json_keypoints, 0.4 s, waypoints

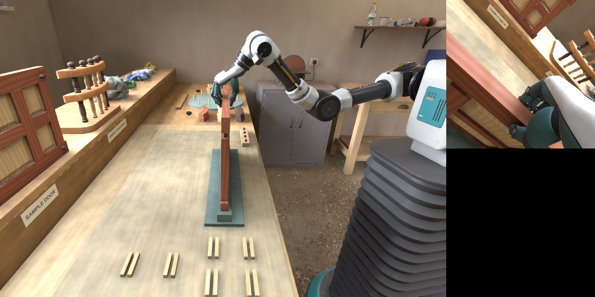R 670 -252 345, -2 -10 -100, 100 -10 -1, 18, tips 15 30 124, 22 63 125, 4 63 125, -12 61 122, -27 60 109. Base. Camera 837 611 598, -16 -88 -44, -98 18 1
{"arm": {"points": [672.5, -240.1, 464.2, 651.3, -249.9, 345.0, 689.0, -253.6, 344.6], "thumb": [14.5, 30.0, 124.0], "index": [21.7, 63.3, 125.1], "middle": [4.0, 62.5, 125.1], "ring": [-12.4, 61.0, 122.2], "little": [-27.5, 59.8, 109.1]}, "base": [0.0, 0.0, 0.000]}

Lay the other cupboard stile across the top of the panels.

{"arm": {"points": [675.7, -233.6, 457.7, 660.3, -248.6, 339.1, 683.0, -250.8, 338.6], "thumb": [16.9, 66.1, 107.0], "index": [19.8, 42.2, 117.1], "middle": [4.0, 53.3, 121.8], "ring": [-11.8, 55.1, 120.2], "little": [-26.6, 58.7, 108.5]}, "base": [-0.1, 0.1, 0.000]}
